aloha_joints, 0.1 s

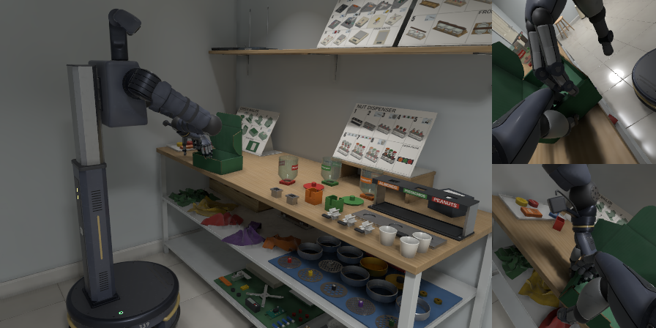R joints 58 10 -97 101 9 -66 85, 451 141 878, 13 21 -97, 89 40 20, 75, tips 15 2 124, 21 92 125, 4 92 125, -12 92 122, -28 94 108. L joints 63 39 -91 70 115 -52 -78, 538 169 811, 0 0 -100, 1 100 0, 3, tips 18 -57 119, 21 -76 126, 4 -73 125, -12 -71 121, -28 -85 109. Torso joints 756. Base. Camera -497 -1687 1354, 57 78 -26, 81 -58 2
[1.099, 0.677, -1.581, 1.221, 2.011, -0.901, -1.354, 0.03, 0.018, -0.057, 0.119, 0.021, -0.076, 0.126, 0.004, -0.073, 0.125, -0.012, -0.071, 0.121, -0.028, -0.085, 0.109, 1.014, 0.175, -1.689, 1.769, 0.163, -1.153, 1.485, 0.78, 0.015, 0.002, 0.124, 0.021, 0.092, 0.125, 0.004, 0.092, 0.125, -0.012, 0.092, 0.122, -0.028, 0.094, 0.108, 0.756, 0.000, 0.000, 0.000]

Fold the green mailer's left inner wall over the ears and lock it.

[1.101, 0.677, -1.584, 1.222, 2.006, -0.900, -1.349, 0.00, 0.022, -0.082, 0.101, 0.020, -0.058, 0.122, 0.004, -0.066, 0.123, -0.012, -0.068, 0.120, -0.028, -0.084, 0.109, 1.014, 0.178, -1.689, 1.776, 0.163, -1.157, 1.486, 0.78, 0.015, 0.002, 0.124, 0.021, 0.092, 0.125, 0.004, 0.091, 0.125, -0.012, 0.092, 0.122, -0.028, 0.094, 0.108, 0.756, 0.000, 0.000, 0.000]
